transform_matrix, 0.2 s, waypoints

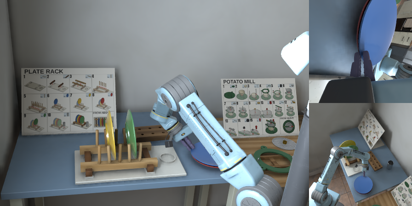R 446 -256 882, -67 -24 -71, -67 -23 71, 6. Camera -153 886 1638, 52 -75 -40, -80 -60 6
matrix: 0.331 -0.667 -0.667 0.446 -0.944 -0.230 -0.238 -0.256 0.005 0.708 -0.706 0.882; gripper: 0.006

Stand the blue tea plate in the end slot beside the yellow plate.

matrix: 0.330 -0.669 -0.665 0.447 -0.944 -0.230 -0.238 -0.256 0.006 0.707 -0.708 0.882; gripper: 0.001
